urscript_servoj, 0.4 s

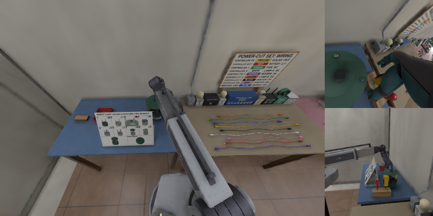R joints -37 95 154 -30 -89 76, 628 335 263, -8 6 -99, 76 -64 -10, 75, tips 15 3 122, 24 92 122, 7 94 123, -9 32 79, -18 32 70. Torso joints 717. Base. Camera 28 192 893, 62 17 -77, 27 -96 0
servoj([-0.6521, 1.6602, 0.154, -0.5323, -1.5464, 1.3346])
rq_move(49)
set_thumb([0.015, 0.003, 0.122])
set_index([0.024, 0.092, 0.122])
set_middle([0.007, 0.094, 0.123])
set_ring([-0.009, 0.032, 0.079])
set_little([-0.018, 0.032, 0.070])
set_torso([0.717])
set_base([0.000, 0.000, 0.0000])

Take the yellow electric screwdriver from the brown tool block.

servoj([-0.6148, 1.6601, 0.135, -0.6200, -1.6776, 1.5519])
rq_move(51)
set_thumb([0.015, 0.002, 0.122])
set_index([0.023, 0.093, 0.122])
set_middle([0.007, 0.093, 0.123])
set_ring([-0.009, 0.032, 0.078])
set_base([0.000, 0.000, -0.0001])
